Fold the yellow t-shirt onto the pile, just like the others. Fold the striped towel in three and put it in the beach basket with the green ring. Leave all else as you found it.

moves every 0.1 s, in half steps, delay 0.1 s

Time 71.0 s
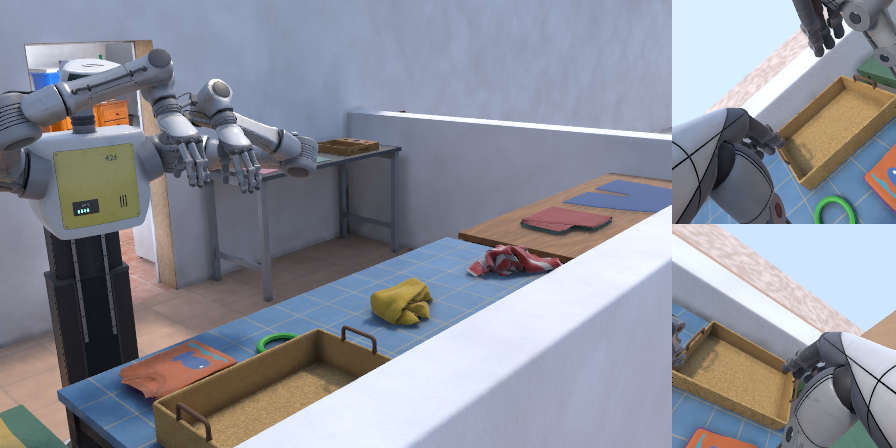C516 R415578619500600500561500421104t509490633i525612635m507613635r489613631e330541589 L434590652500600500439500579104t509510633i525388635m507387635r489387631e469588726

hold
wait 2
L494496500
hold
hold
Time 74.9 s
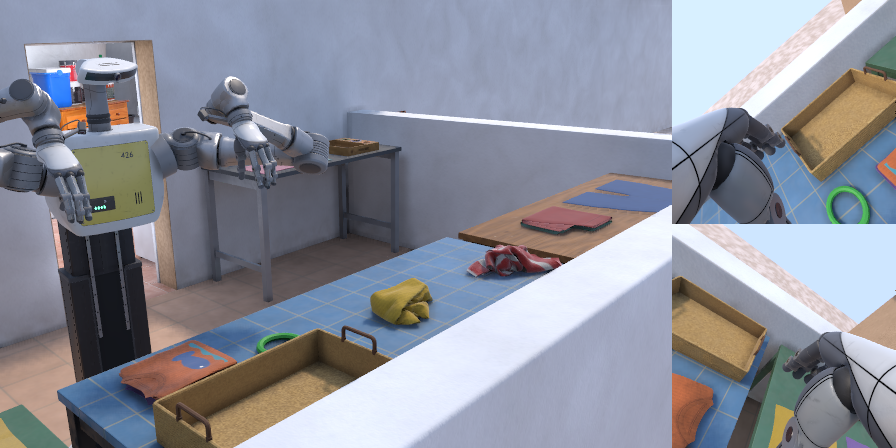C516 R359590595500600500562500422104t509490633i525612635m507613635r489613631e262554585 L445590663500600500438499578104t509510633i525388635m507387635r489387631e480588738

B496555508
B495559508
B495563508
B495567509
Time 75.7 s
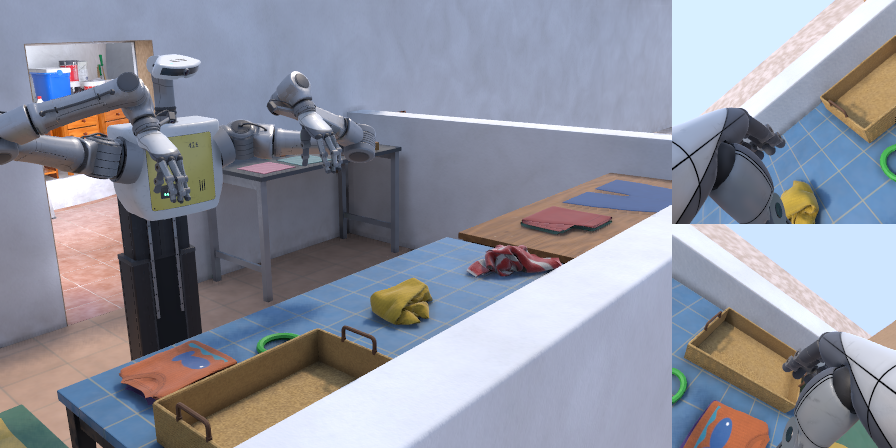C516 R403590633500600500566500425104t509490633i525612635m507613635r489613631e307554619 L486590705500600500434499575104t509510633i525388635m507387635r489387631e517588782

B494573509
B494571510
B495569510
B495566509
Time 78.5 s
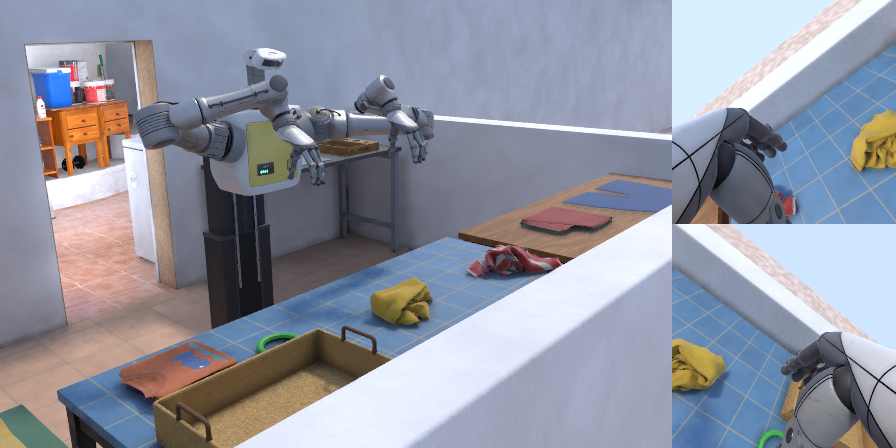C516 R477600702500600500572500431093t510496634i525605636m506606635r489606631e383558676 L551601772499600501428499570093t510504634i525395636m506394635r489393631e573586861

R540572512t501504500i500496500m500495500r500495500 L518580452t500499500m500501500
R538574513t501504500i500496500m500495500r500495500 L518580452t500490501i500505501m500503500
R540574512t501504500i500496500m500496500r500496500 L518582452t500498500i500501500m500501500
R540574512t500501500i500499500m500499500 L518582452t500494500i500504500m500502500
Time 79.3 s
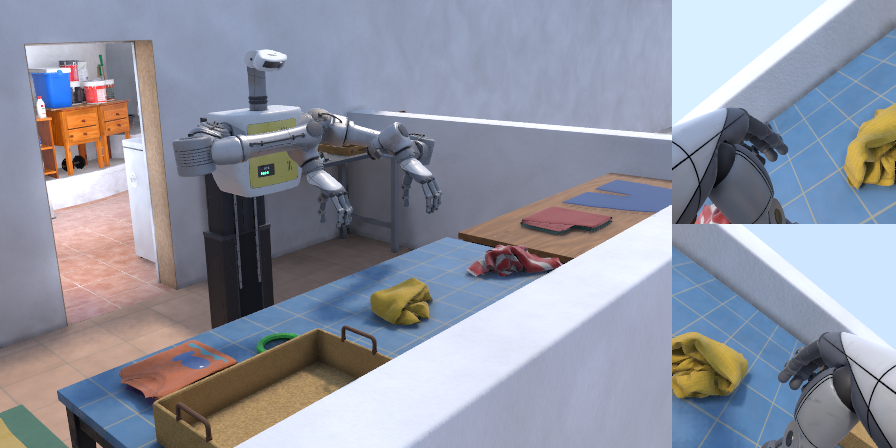C516 R496633706499600500572501431066t512511634i525592636m506594635r489594631e406577673 L560636751499600501428499570083t511498634i525399635m507399635r489398631e570608851

R542572512m500501500 L517582450
R542572512m500501500 L520582451
R537568511 L519576456
R521542506 L510546474
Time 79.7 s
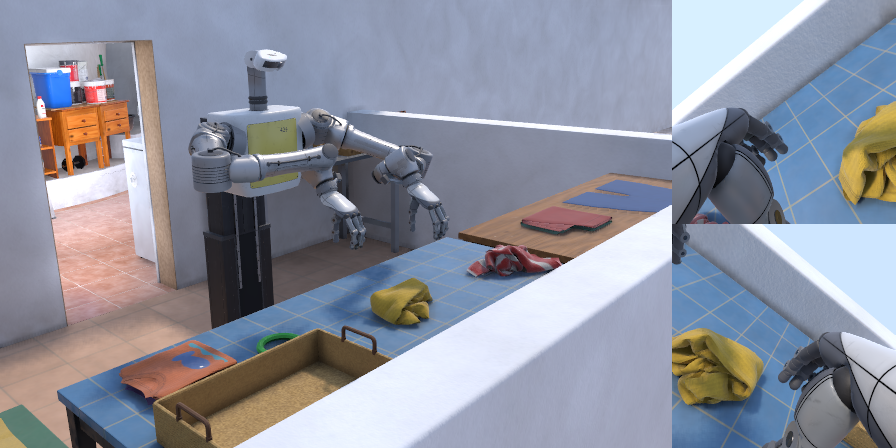C516 R505649708499600500572501431069t512509634i525593636m506594635r489594631e416588675 L564654740499600501428499570084t511499633i525399636m507398635r489398631e566618844

L501516491
R497498503 L496498499497500497500
R497496503
hold
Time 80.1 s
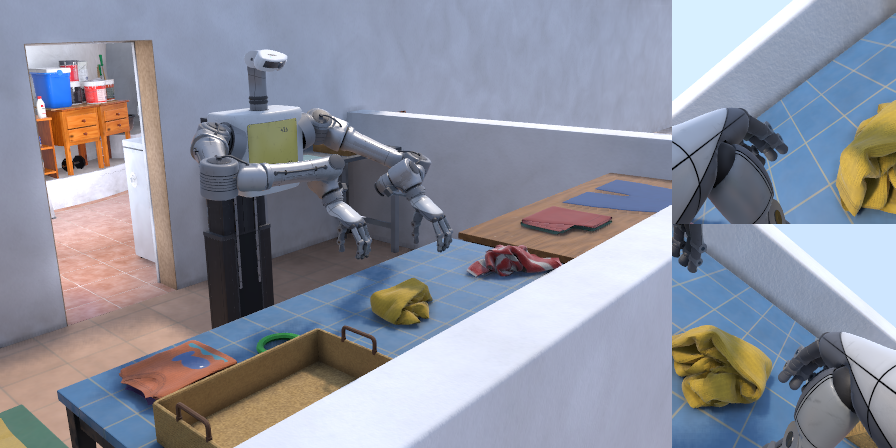C516 R508655709500600500572500431069t512509634i525593636m506594635r489594631e419591676 L566660736500600500428500570084t511499633i525399636m507398635r489398631e564621842

hold
hold
R500498500 L501498502
L501498504
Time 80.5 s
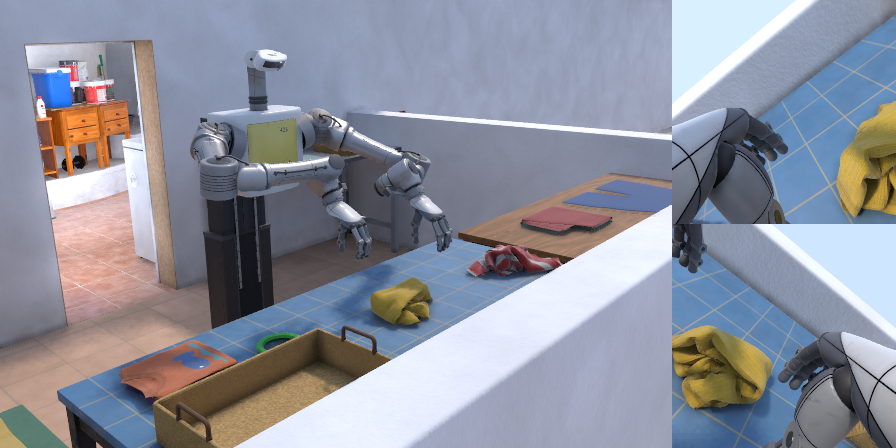C516 R508655709500600500572500431069t512509634i525593636m506594635r489594631e419591676 L566660736500600500428500570084t511499633i525399636m507398635r489398631e564622842

hold
hold
hold
L492526490
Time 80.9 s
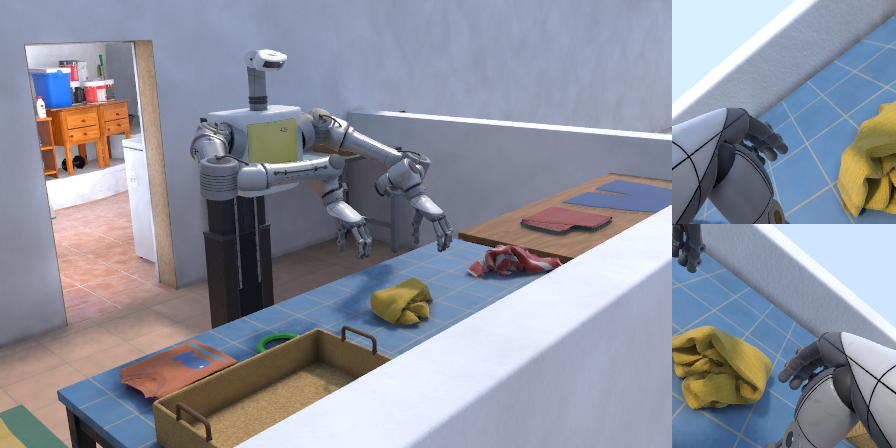C516 R508655709500600500572500431069t512509634i525593636m506594635r489594631e419591676 L566660736500600500428500570084t511499633i525399636m507398635r489398631e564622842

L486556482
L482570478
L482568476500500500500
L482566476
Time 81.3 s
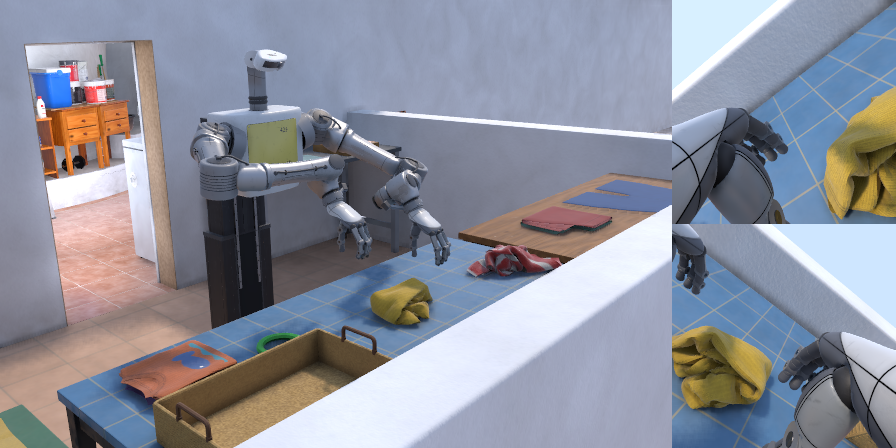C516 R508655709500600500572500431069t512509634i525593636m506594635r489594631e419591676 L564672732500600500428500570084t511499633i525399636m507398635r489398631e561627839

L483566480
L489556487
L494544494
L495540497e489514493
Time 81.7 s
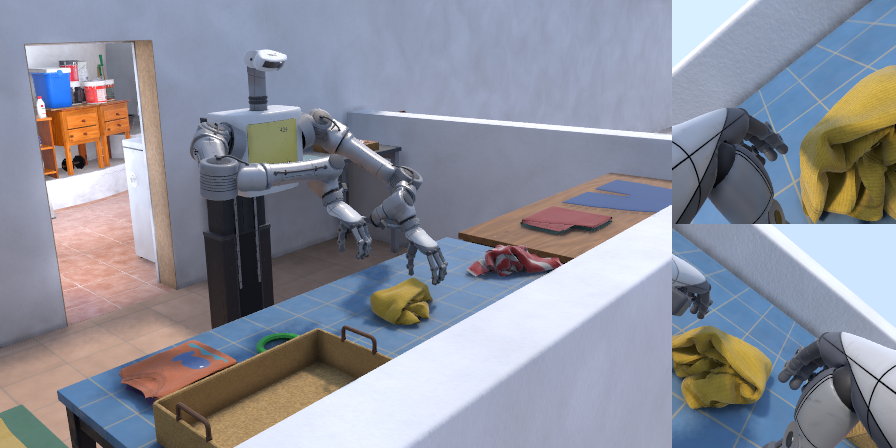C516 R508655709500600500572500431069t512509634i525593636m506594635r489594631e419591676 L561685728500600500428500570084t511499633i525399636m507398635r489398631e556635835

L496540499500500500500
L496538499
L496536499
L496522499
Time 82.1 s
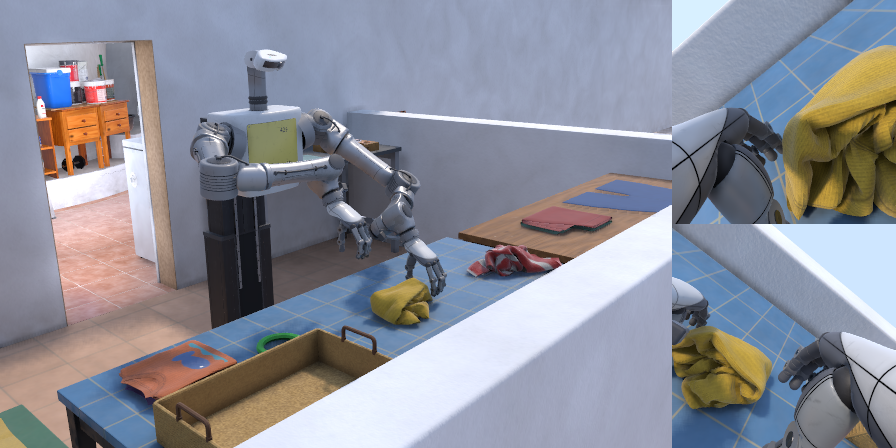C516 R508655709500600500572500431069t512509634i525593636m506594635r489594631e419591676 L561694728500600501428499570084t511499633i525399636m507398635r489398631e554638834

hold
hold
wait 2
Lt501496501i500501500m500502500r500502500
Lt501493501i500504500m500505500r500505500
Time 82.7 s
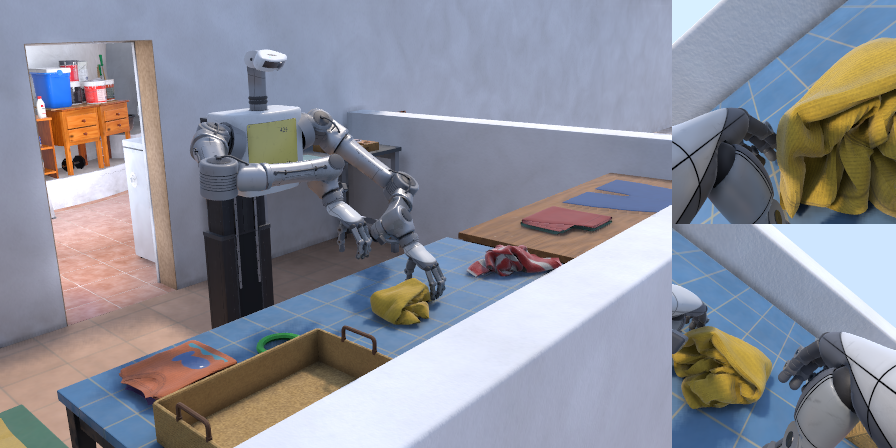C516 R508655709500600500572500431069t512509634i525593636m506594635r489594631e419591676 L560696727500600500428500570084t511499633i525399636m507398635r489398631e552640834

Lt501494500r500505500
Li500504500m500505500r500505500
Lt500497500i500504500m500505500r500505500
Lt501496500i500504500m500505500r500505500
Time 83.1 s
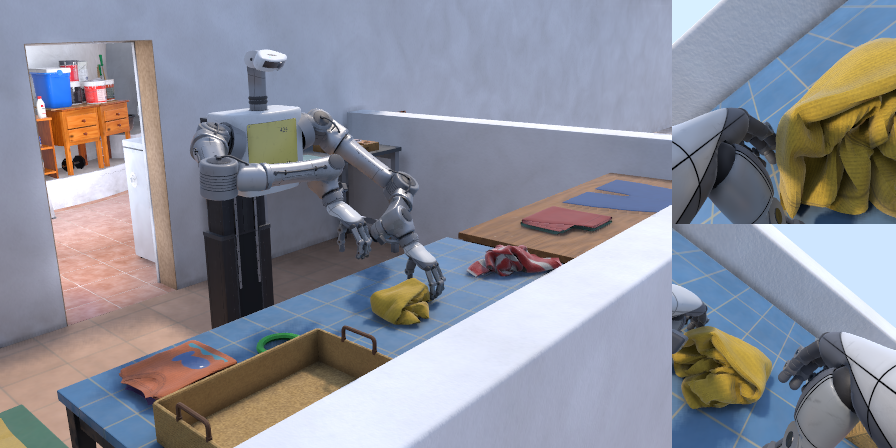C516 R508655709500600500572500431069t512509634i525593636m506594635r489594631e419591676 L560696727500600500428500570072t512492634i525403636m507404635r489404631e552640834

Lt501495500i500504500m500505500r500505500
Li500504500m500505500r500505500
Lt501496500i500504500m500505500r500505500
Lt501496500i500504500m500505500r500505500
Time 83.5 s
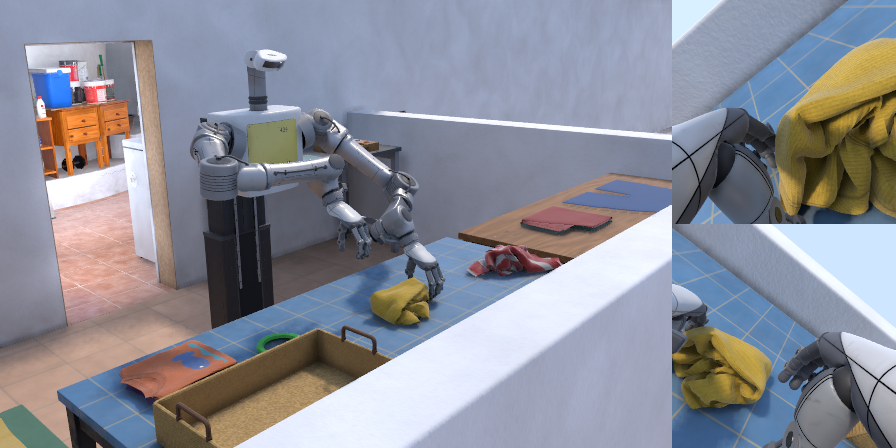C516 R508655709500600500572500431069t512509634i525593636m506594635r489594631e419591676 L560696727500600500428500570062t512488634i525409636m507411635r489411631e552640834

Lt501496500i500505500m500505500r500505500
Lt501496500i500505500m500505500r500505500
Lt501496500i500505500m500505500r500505500
Li500505500m500505500r500505500
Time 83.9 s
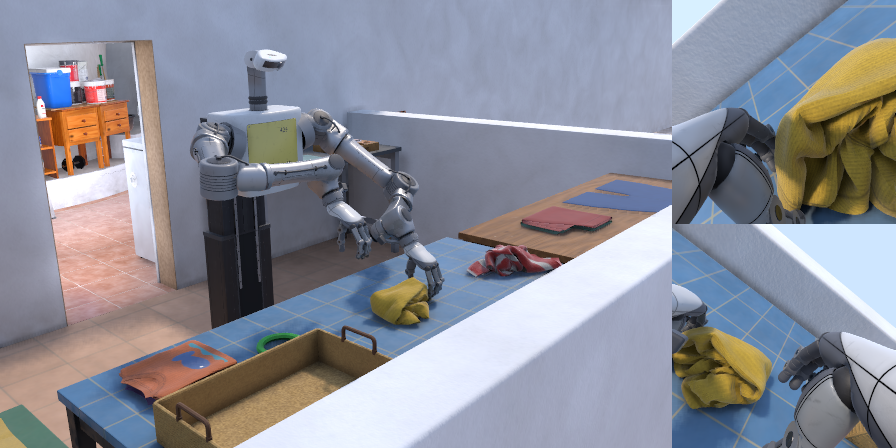C516 R508655709500600500572500431069t512509634i525593636m506594635r489594631e419591676 L560696727500600500428500570051t513483634i525414636m506417635r489417631e552640834

Lt501497500i500505500m500505500r500505500
Lt500497500i500505500m500505500r500505500
Lt501496500i500505500m500505500r500505500
Li500506500m500505500r500505500
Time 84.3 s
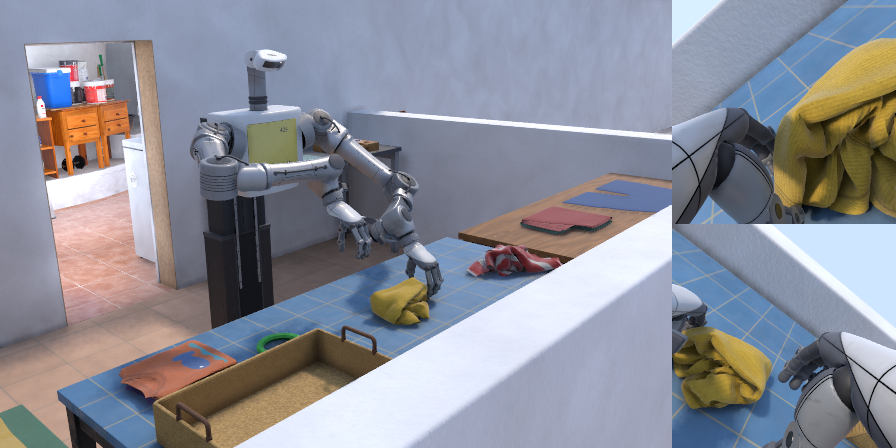C516 R508655709500600500572500431069t512509634i525593636m506594635r489594631e419591676 L560696727500600500428500570041t514479634i525420636m506423635r489423631e552640834

Lt501496500i500506500m500505500r500505500
Li500506500m500505500r500505500
Lt501497501i500506500m500505500r500505500
Lt501497501i500506500m500505500r500505500
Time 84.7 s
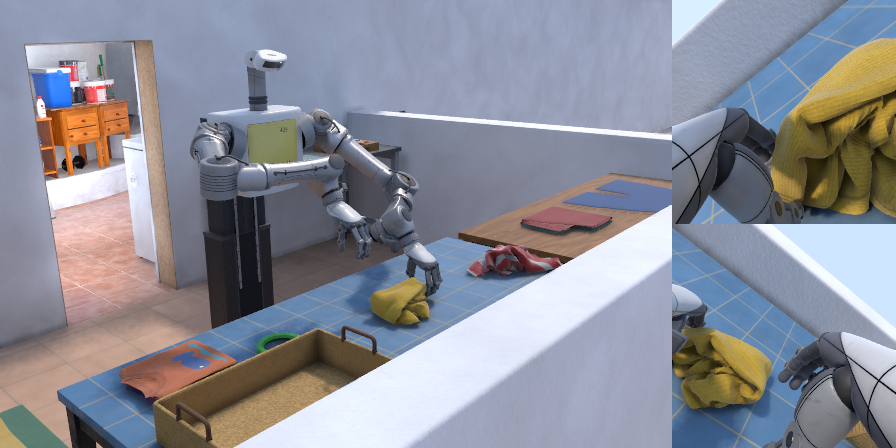C516 R508655709500600500572500431069t512509634i525593636m506594635r489594631e419591676 L560696727500600500428500570030t514475634i525428636m506429635r489430631e552640834

Lt501496500i500506500m500505500r500505500
Lt501494500i500506500m500505500r500505500
Lt501494500i500506500m500505500r500505500
Lt501495500i500506500m500505500r500505500
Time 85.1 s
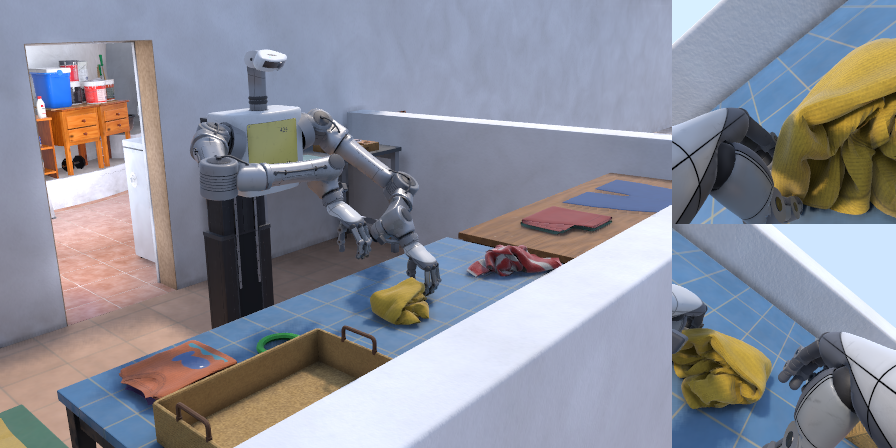C516 R508655709500600500572500431069t512509634i525593636m506594635r489594631e419591676 L560696727500600500428500570018t515470634i525435636m506436635r489436631e552640834

Lt501495500i500506500m500505500r500505500
Lt501495500i500507500m500505500r500505500
Lt501495500i500507499m500505500r500505500
Lt501495500i500508499m500506500r500505500
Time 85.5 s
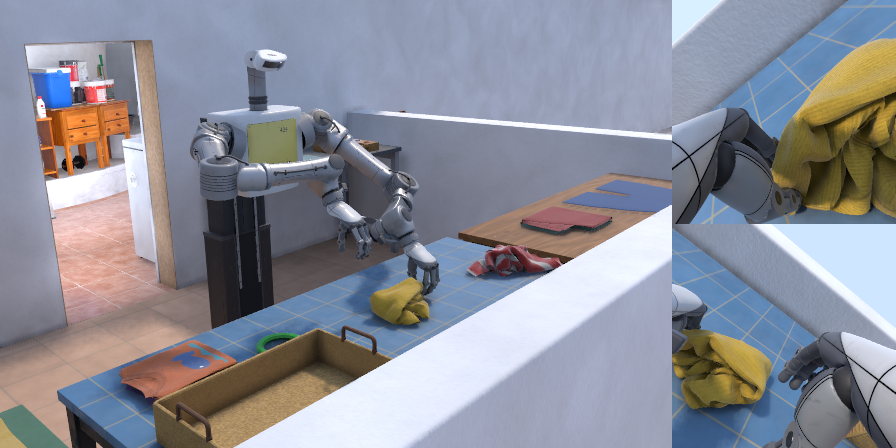C516 R508655709500600500572500431069t512509634i525593636m506594635r489594631e419591676 L560696727500600500428500570007t516464634i525441636m506441636r489441631e552640834

Lt501495500m500506500r500505500
Lt501494500r500504500
Lt501496499i499502500m500503499
Lt502481494i497510497m499507496
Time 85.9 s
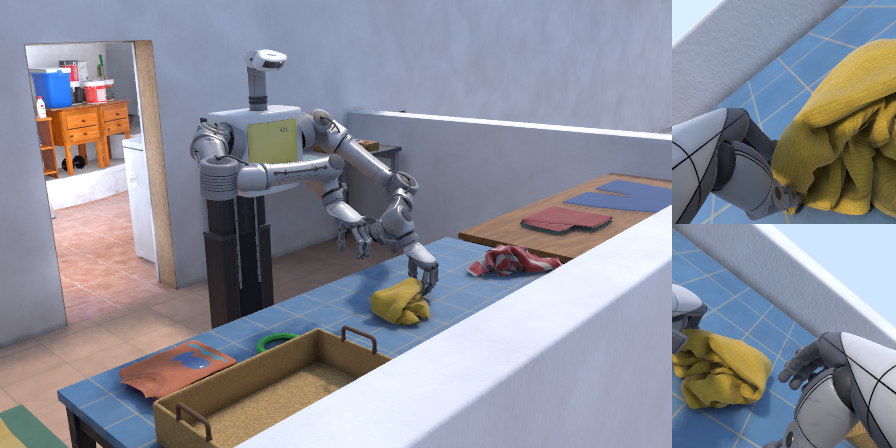C516 R508655709500600500572500431069t512509634i525593636m506594635r489594631e419591676 L560696727500600500428500570001t516463636i526445636m507445637r489448632e552640834

Lt504467486i495518492m499512493
Lt506458479i494523489m499514492
Lt506459479
Lt505460479
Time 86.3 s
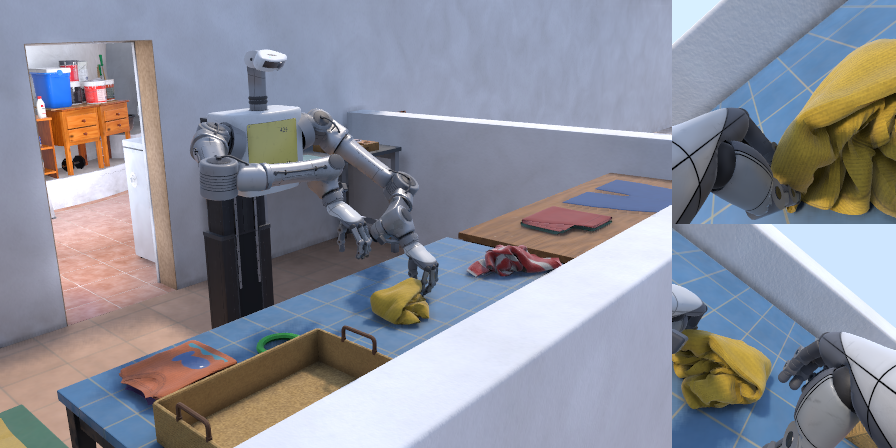C516 R508655709500600500572500431069t512509634i525593636m506594635r489594631e419591676 L560696727500600500428500570000t517461635i524446636m505446636r489448632e552640834

Lt505460480
Lt505461480
Lt505461480
Lt505461480
Lt505461480
Lt505461480
Lt505461480
Lt505461480
Lt505461480
Lt505461480
Lt505461480
Lt505461480
Lt505461480
Lt505461480
Lt505461480
Lt505461480
Lt505461480
Lt505461480
L499494503t505461480
L499482503t505461480
L501470502t505461480
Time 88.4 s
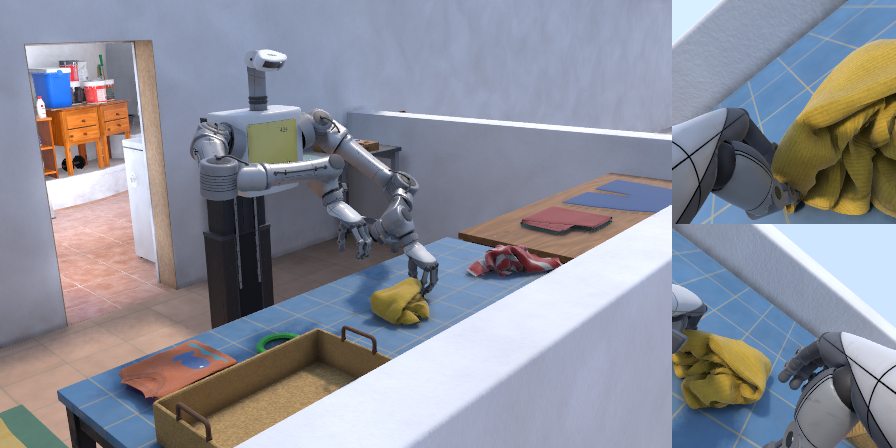C516 R508655709500600500572500431069t512509634i525593636m506594635r489594631e419591676 L560696727500600500428500570000t517460635i524446636m504447636r489449631e552640834

L501464502t505461480
L499464503t505461480
L499464503t505461480
L501460502t505461480e514480498
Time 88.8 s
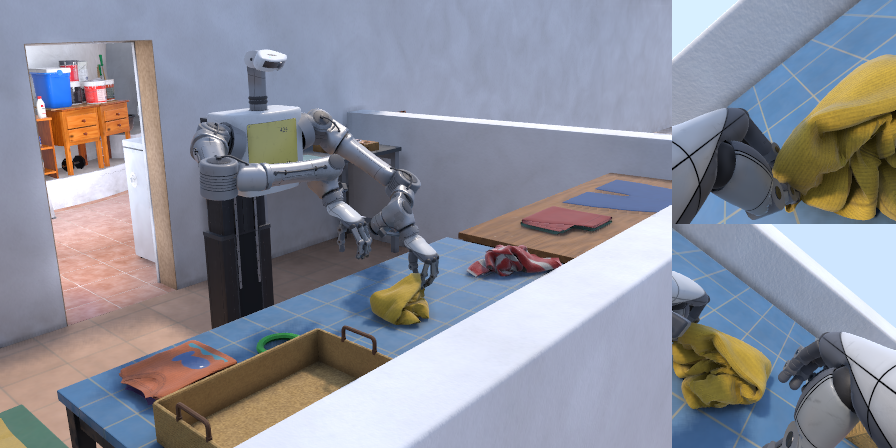C516 R508655709500600500572500431069t512509634i525593636m506594635r489594631e419591676 L561689728500600500428500570000t517460635i524446636m504447636r489449631e554637834

L503452503t505461480e516474499
L504444507500500500500t505461480e516472499
L504440507t505461480e516472499
L504440507t505461480e516472497
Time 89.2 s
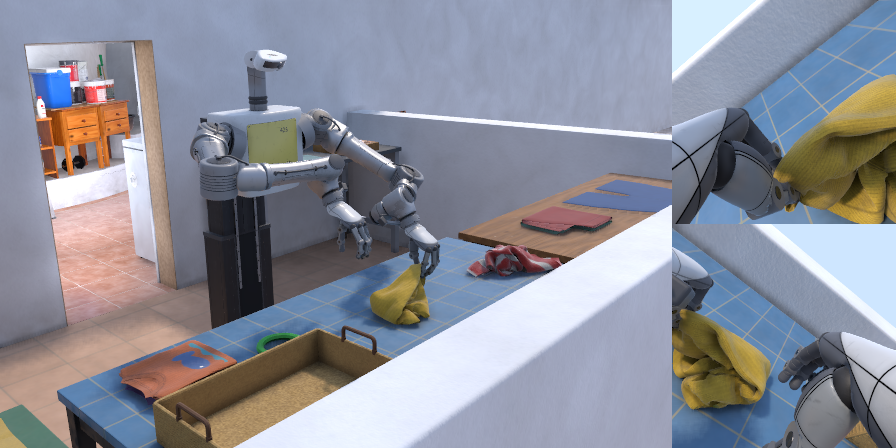C516 R508655708500600500572500431069t512509634i525593636m506594635r489594631e419591676 L561679728500600500428500570000t517460635i524446636m504447636r489449631e557632835

L504440505t505461480e515470495
L504438505t505461480
L504440507t505461480
L504440507t505461480
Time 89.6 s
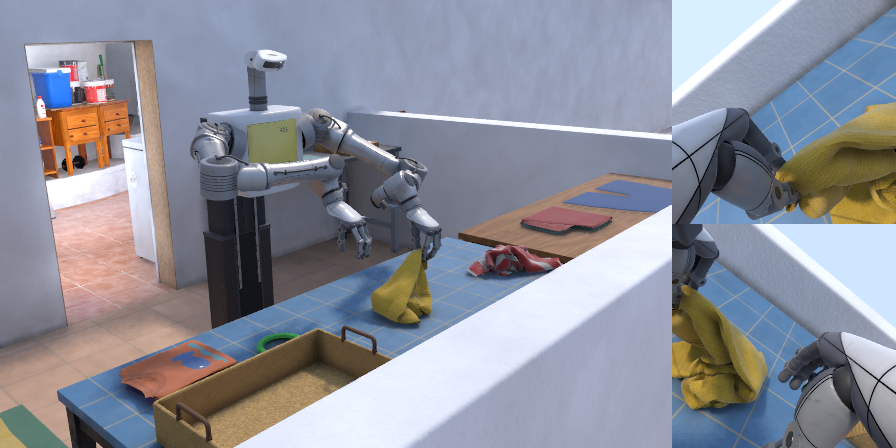C516 R508655709500600500572500431069t512509634i525593636m506594635r489594631e419591676 L563667729500600500428500570000t517460635i524446636m504447636r489449631e561626835

L504440507t505461480
L504440507t505461480
L506440504t505461480
L504448505t505461480e511470494
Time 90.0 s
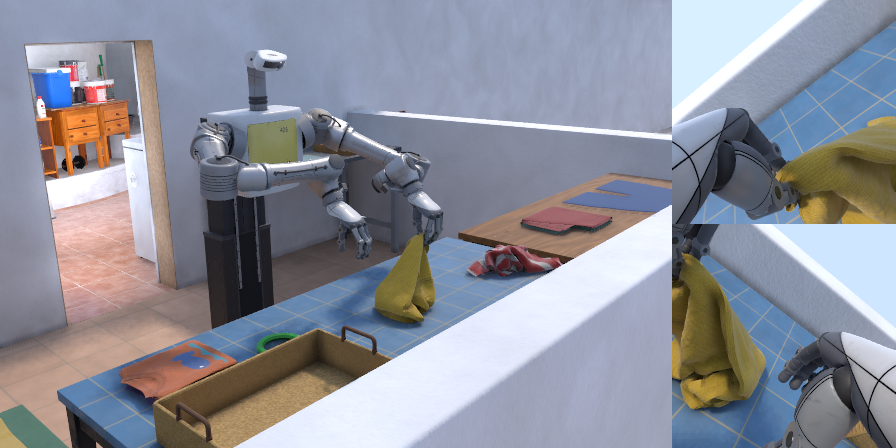C516 R508655709500600500572500431069t512509634i525593636m506594635r489594631e419591676 L564654730500600500428500570000t517460635i524446636m504447636r489449631e564620835

L501468504t505461480e507478496
Lt505461480
Lt505461480
Lt505461480
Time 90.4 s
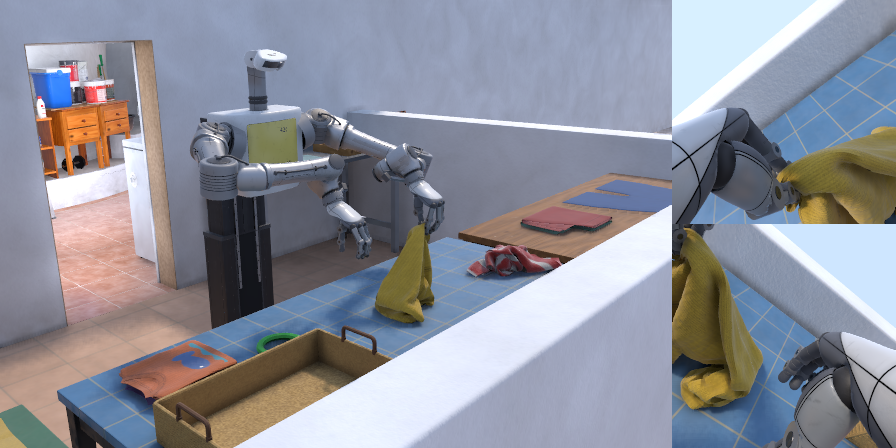C516 R508655709500600500572500431069t512509634i525593636m506594635r489594631e419591676 L565647731500600500428500570000t517460635i525446636m504447636r489449631e565616835

Lt505461480
Lt505461480
Lt505461480
Lt505461480
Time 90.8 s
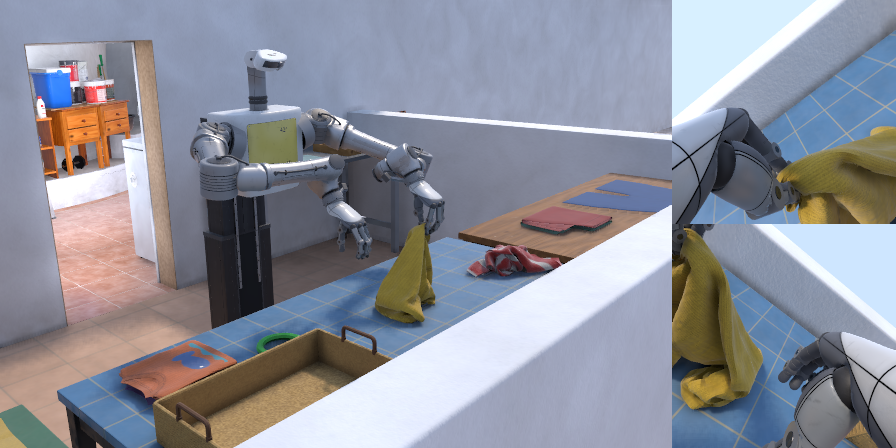C516 R508655709500600500572500431069t512509634i525593636m506594635r489594631e419591676 L565648731500600500428500570000t517460635i525446636m504447636r489449631e565616834

Lt505461480
Lt505461480
Lt505461480
Lt505461480
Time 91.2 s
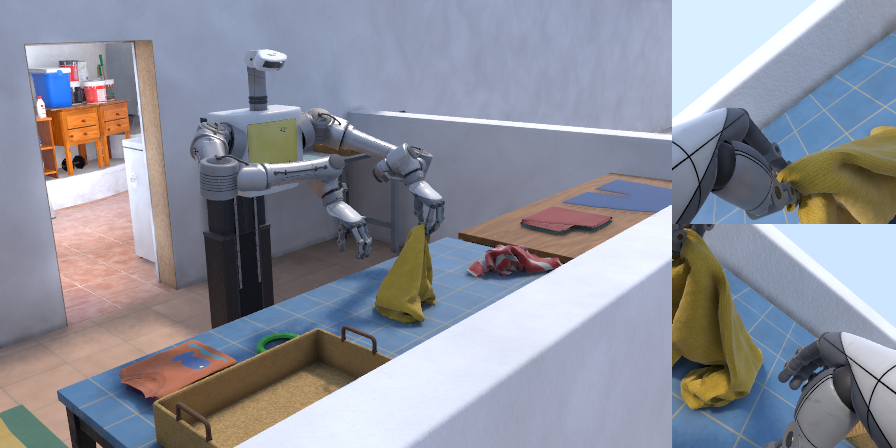C516 R508655709500600500572500431069t512509634i525593636m506594635r489594631e419591676 L565648731500600500428500570000t517460635i525446636m504447636r489449631e565616834

Lt505461480
Lt505461480
Lt505461480
Lt505461480
Lt505461480
Lt505461480
Re509480501 Lt505461480
Re517442501 Lt505461480
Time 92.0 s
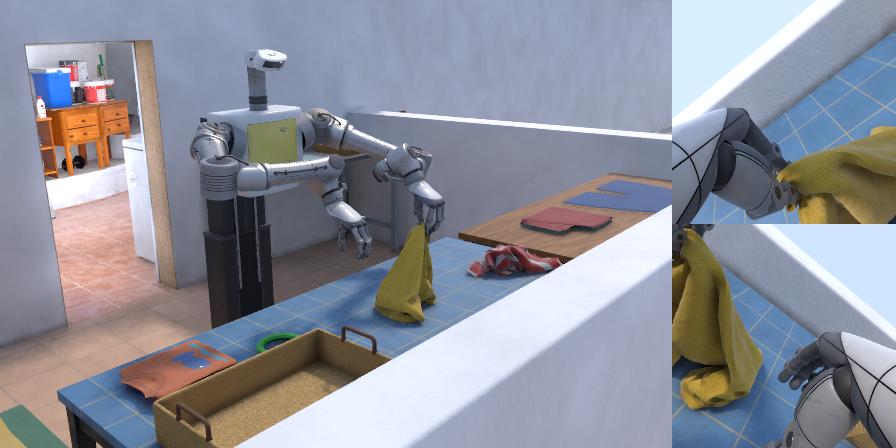C516 R508655709500600500572500431069t512509634i525593636m506594635r489594631e419591676 L565648731500600500428500570000t517459635i525446636m504447636r489449631e565616834

Re524424503 Lt505461480
Re526422508 Lt505461480
Re527422512 Lt505461480
Re528424516 Lt505461480
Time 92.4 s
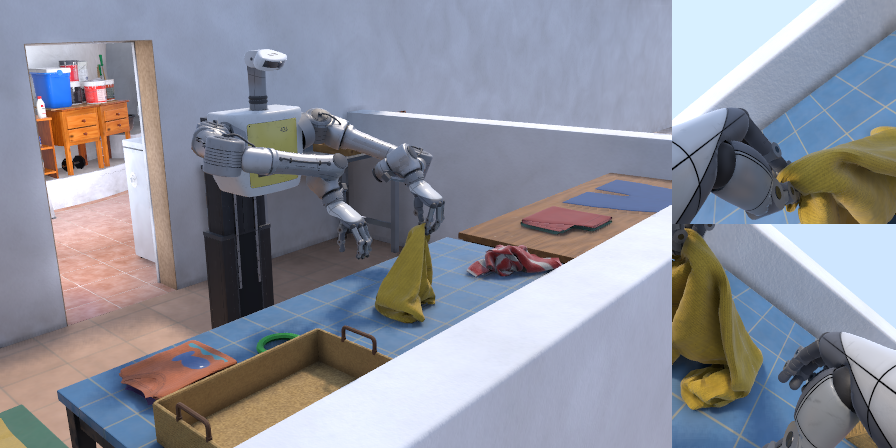C516 R508655709500600500572500431069t512509634i525593636m506594635r489594631e423577677 L565648731500600500428500570000t517459635i525446636m504447636r489449631e565616834

R494492496499498498500e520428517 L496488499t505461480
R470478478496490493500e468444500 L489460493t505461480
R443464462492480488500e410462483 L482428485t505461480
R430456453491474484500e380472480 L474412479t505461480
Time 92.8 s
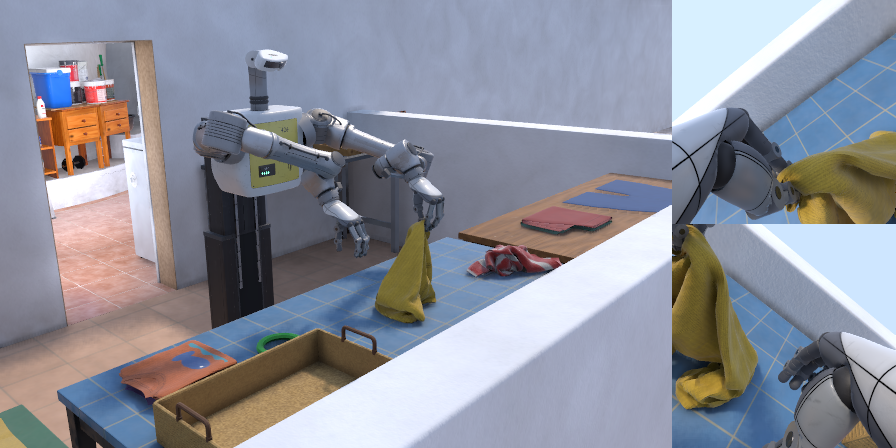C516 R505652705504600498575496434069t512509634i525593636m506594635r489594631e423562679 L564642730500600500428500570000t517459635i525446636m504447636r489449631e565614833

R430456451490474482500e369476486 L472412478t505461480
R431458451491474484500e368476496 L477414480t505461480
R434460452491474484500 L481414481t505461480
R436458453493474483500 L482414483t505461480
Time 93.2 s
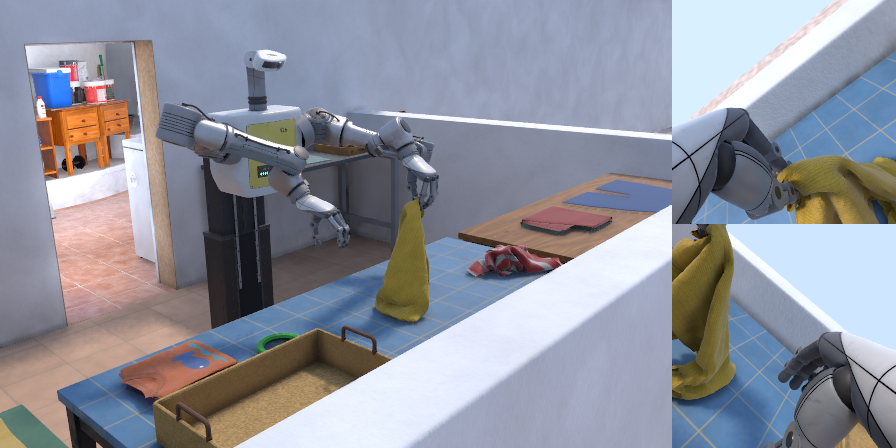C516 R490643694517598493585482451069t512509634i525593636m506594635r489594631e396556676 L559624725500600500428500570000t517459635i525446636m504447636r489449631e566605825

R435458454493476483500 L480414483t505461480
R434456452491476484500 L479414481t505461480
R437458455493474483500 L475418483t505461480e492442463
R452460463496474482500 L465428484t505461480e495428470
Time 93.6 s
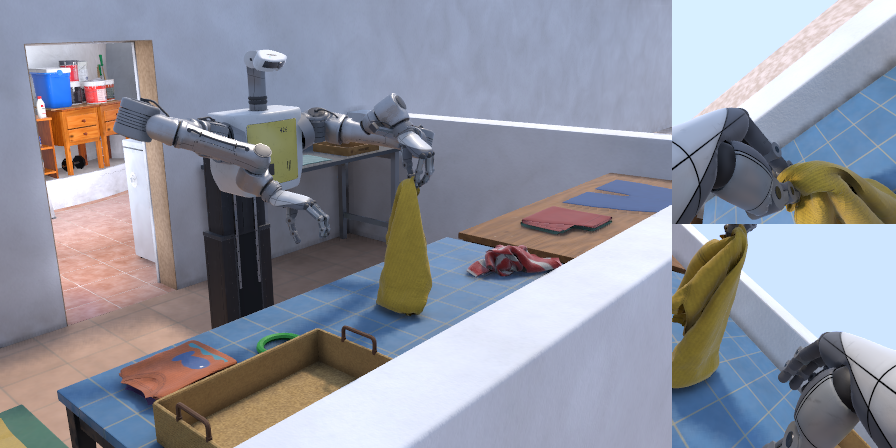C516 R477634684530595490590468470069t512509634i525593636m506594635r489594631e367552682 L554606721500600500428500570000t517459635i525446636m504447636r489449631e565594816

R467462471500474481500 L455440483t505461480
R476462472500476481500 L453446486498500501500t505461480
R476460470500478481500 L455450485t505461480e488416483
R472462473500476481500e499466517 L453448484t505461480e488396489
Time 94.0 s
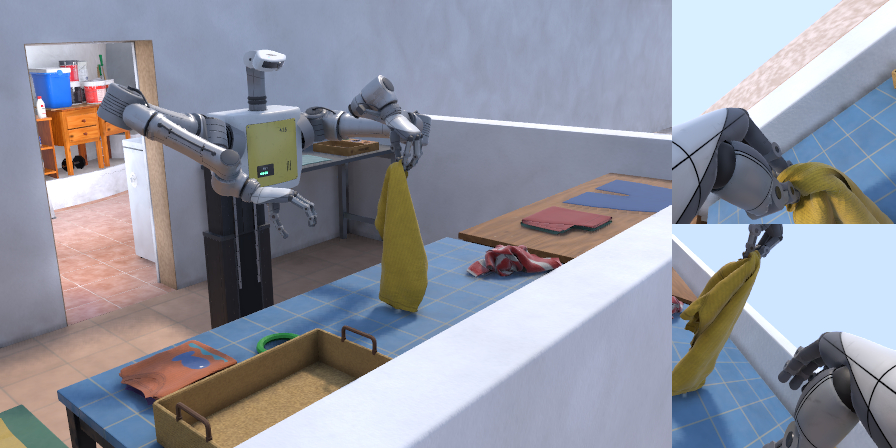C516 R470626677545589496588455487069t512509634i525593636m506594635r489594631e356544689 L545594717500600500428500570000t517459635i525446636m504447636r489449631e562582809

R469462476500474481500e489492510 L450442487t505461480e479410481
R468462473501474483500e487506504 L444442484t505462480e472428473
R469460470501474483500e489512499 L448442481t505462480e469438470
R472462473503474482500e492520496 L450444483t505462480e468434473
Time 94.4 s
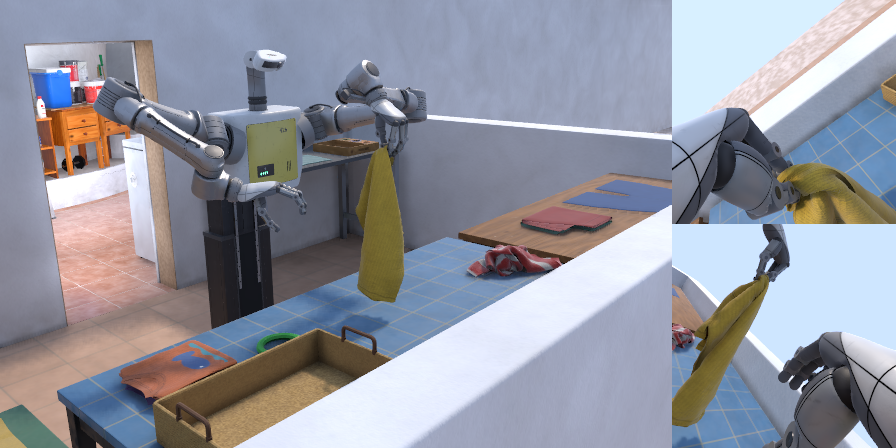C516 R464618671557582506582443504069t512509634i525593636m506594635r489594631e352541693 L534582712500600500428500570000t517459635i525446636m504447636r489449631e559562805

R472462473502474480500e497522490 L451444484t505462480e463434476
R472462473500474481500e506520487 L449442485t505462480e461446471
R473462475500476481500e512518486 L451446486t505462480e459452471
R482474485500484487500 L468464492t505462480e471464482
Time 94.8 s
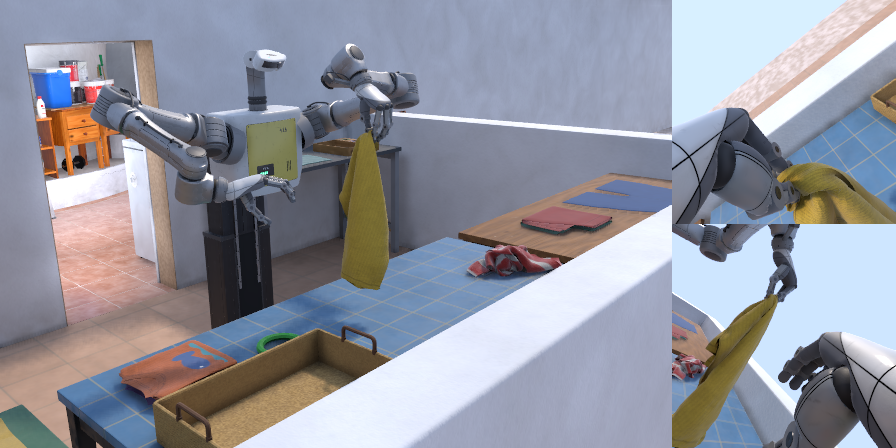C516 R458610665566573519571432518069t512509634i525593636m506594635r489594631e350546692 L523571708500600500428500570000t517459634i525446636m504447636r489449631e551549800

L487486500t505462480
L502496506t505462480
Lt505462480
Lt505462480
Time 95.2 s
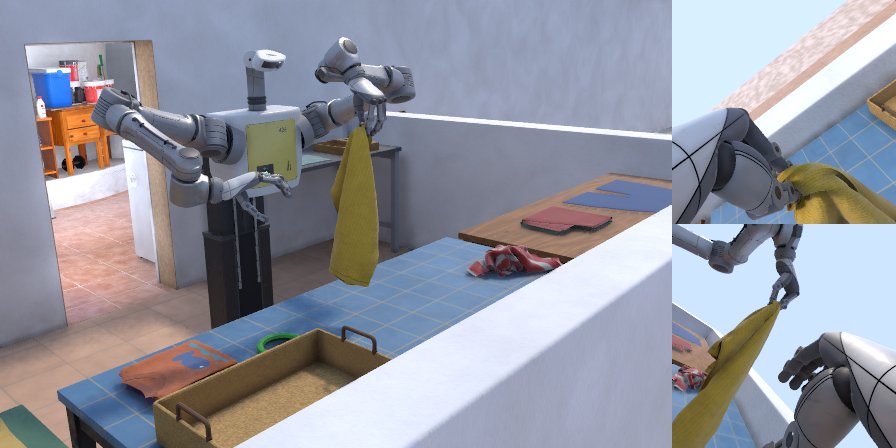C516 R457608663567571522567429522069t512509634i525593636m506594635r489594631e351547691 L520568707500600500428500570000t517459634i525446636m504447636r489449631e548544798

Lt505462480
R497498503 Lt505462480
R497496505 L497496505t505462480
Lt505462480
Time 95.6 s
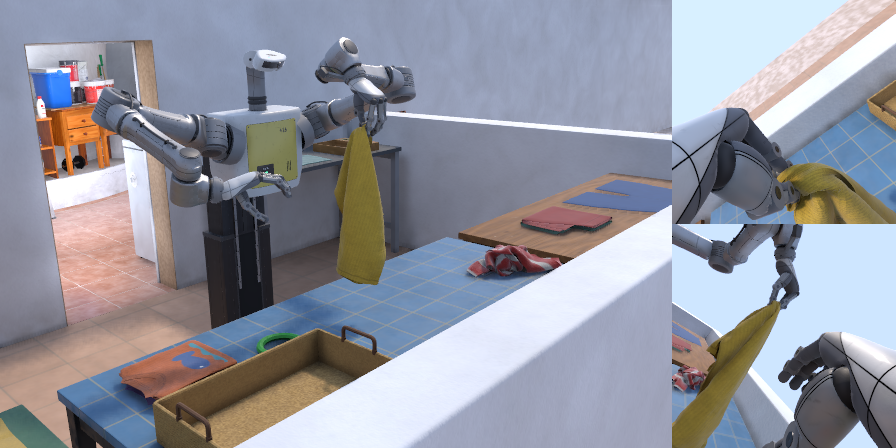C516 R457608663567571522567429522069t512509634i525593636m506594635r489594631e351547691 L520568707500600500428500570000t517459634i525446636m504447636r489449631e548544798

R500496506 Lt505462480
Lt505462480
Lt505462480
Lt505462480
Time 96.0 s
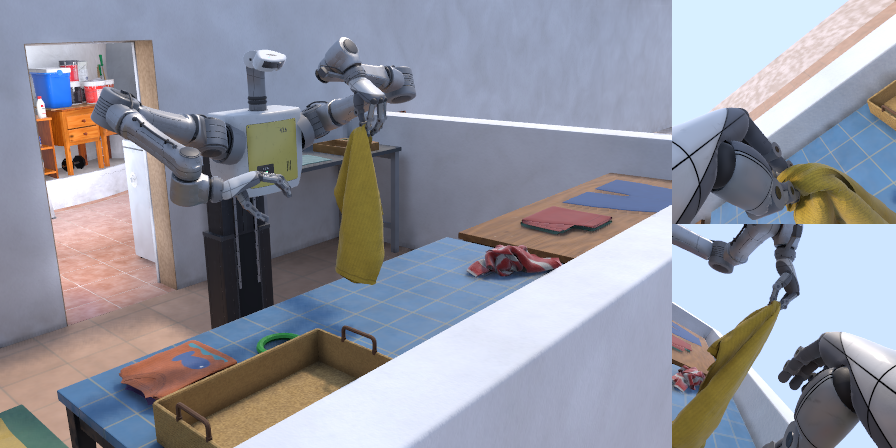C516 R457608664567571522567429522069t512509634i525593636m506594635r489594631e351547691 L520568707500600500428500570000t517459634i525446636m504447636r489449631e548544798

Lt505462480
Lt505462480
Lt505462480
Lt505462480
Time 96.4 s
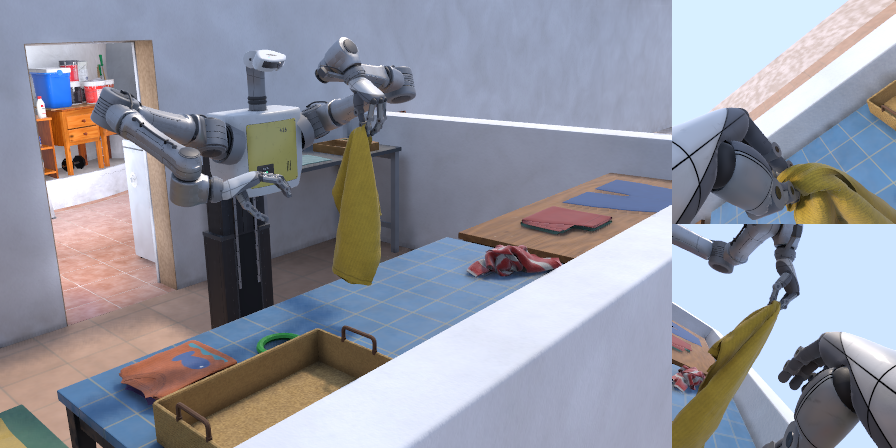C516 R457608664567571522567429522069t512509634i525593636m506594635r489594631e351547691 L520568707500600500428500570000t517459634i525446636m504447636r489449631e548544798

Lt505462480
Lt505462480
Lt505462480
L499498504t505462480
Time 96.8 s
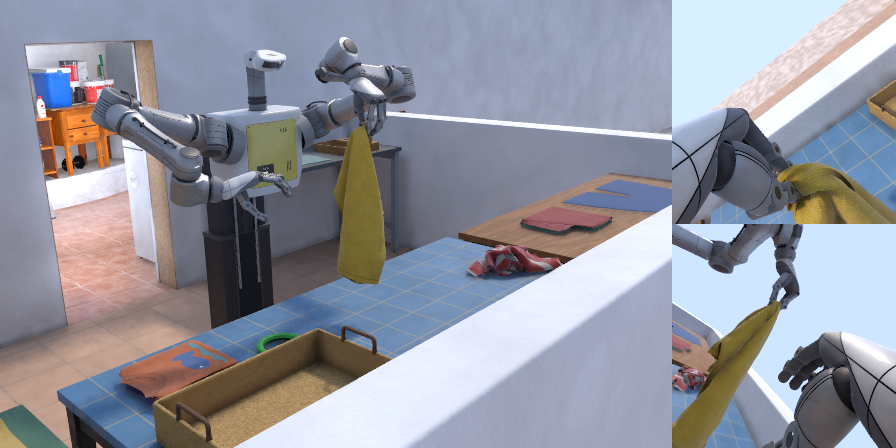C516 R457608664567571522567429522069t512509634i525593636m506594635r489594631e351547691 L520568707500600500428500570000t517459634i525446636m504447636r489449631e548544798

Lt505462480
Lt505462480
Lt505462480
Lt505462480
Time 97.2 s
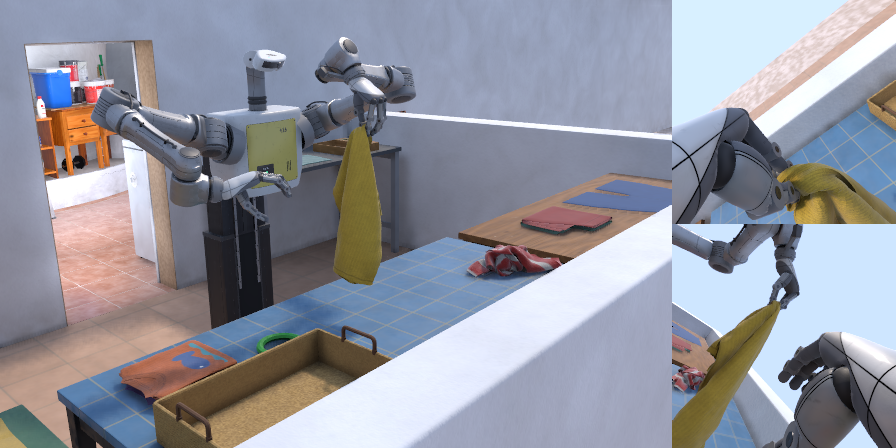C516 R457608664567571522567429522069t512509634i525593636m506594635r489594631e351547691 L520568707500600500428500570000t517459634i525446636m504447636r489449631e548544798

Lt505462480
Lt505462480
Lt505462480
Lt505462480
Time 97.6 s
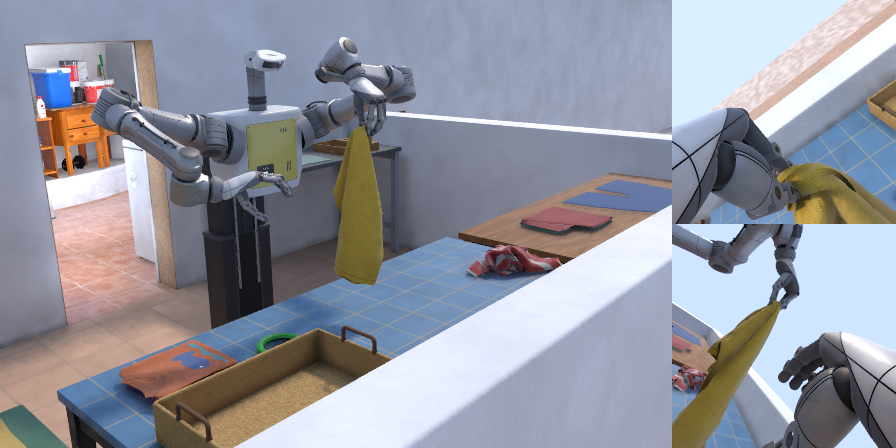C516 R457608664567571522567429522069t512509634i525593636m506594635r489594631e351547691 L520568707500600500428500570000t517459634i525446636m504447636r489449631e548544798

Lt505462480
Lt505462480
R508494510506504500500t500503500i500497500m500497500r500497500 L502498506500496500500t505462480e496494499
R519488519517510501500t501504500i500496500m500495500r500495500e497508499 L506498506500488500500t505462480e490476503
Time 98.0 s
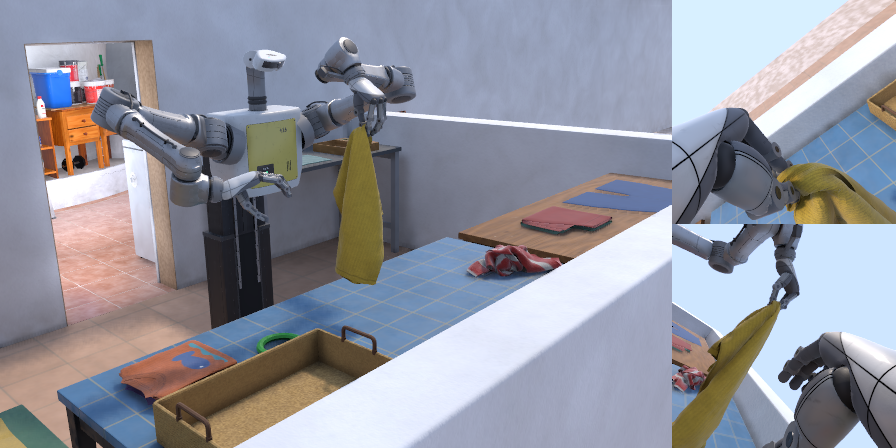C516 R457608664567570522567429521069t512509634i525593636m506594635r489594631e351547691 L520568707500600500428500569000t517459634i525446636m504447636r489449631e548544798

R528482527525514500500t501504500i500496500m500495500r500495500 L511496507500480500500t505462480e488474502
R529480531527516500500t501504500i500495500m500495500r500495500 L511496507498478501500t505462480e488484495
R531480532527516500500i500498500m500499500 L511498507500480500500t505462480e488486495
R533480531527516500500t501515498i500492499m500496499 L513498506500480500500t505462480e485474499
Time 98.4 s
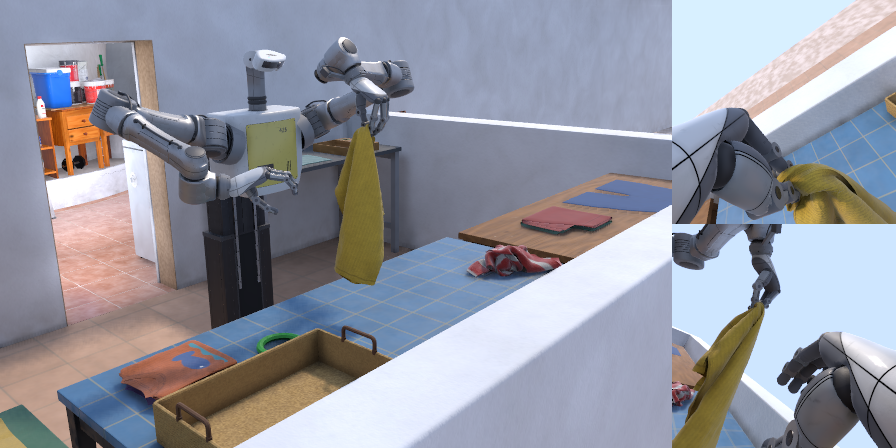C516 R463604669570566527569427501058t512513634i525588636m506588635r489588631e349548692 L522568708500600500419500559000t517459634i525446636m504447636r489449631e546539799

R531480532527516500500t500501500i500499500m500499500 L513498506500480500500t505462480e483472499
R531482530525516500500t500508499i500495499m500496499 L511498507500480500500t505462480e482478497
R531482530525516500500t499494500i500503500m500500501 L511498507499480498500t505462480e480476496
R531480530527516498500t499496500i500502500e504508494 L511496507499480498500t505462480e482476495
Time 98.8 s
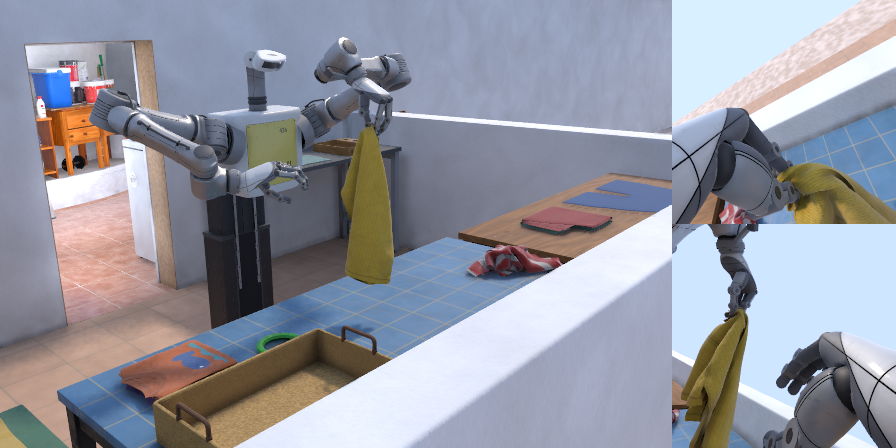C516 R470601675573561532568430478047t514521634i525583635m506585635r489587631e349548692 L525568708500600500411500546000t517459634i525446636m504447636r489449631e543534800

R531482530527516498500e504510492 L513496506500478500500t505462480e481478494
R529482531527516500500 L513498506500478500500t505462480e477476495
R531480530527516500500 L512498505500480500500t505462480e477478495
R531482532527516500500 L511498507500480500500t505462480e479482494
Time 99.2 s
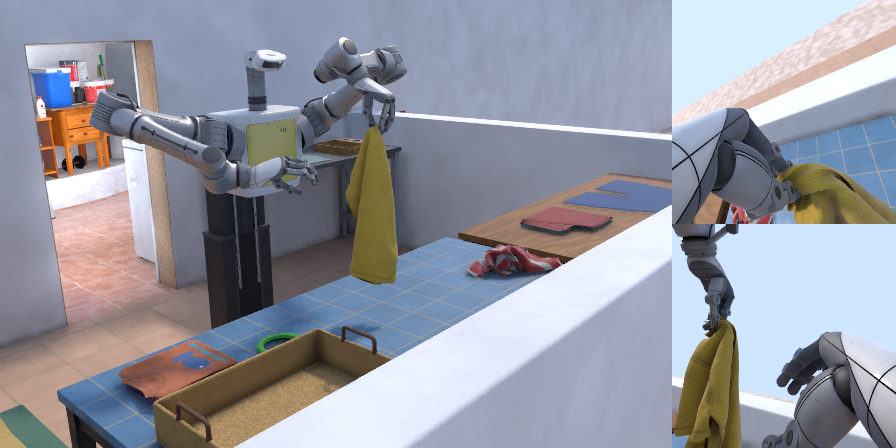C516 R476597680577554534564435459054t513516634i525586635m506586636r489587631e349549691 L527568709500600500406500533000t517459634i525445636m504447636r489449631e539528800

R531482532527514500500 L511498507500480500500t505462480e477480495
R531482532527514500500 L513496506497480499500t505462480e477480493
R531480532527516498500 L513496506499480498500t505462480e478486490
R531480532527516498500 L511496507500480500500t505462480e475484489
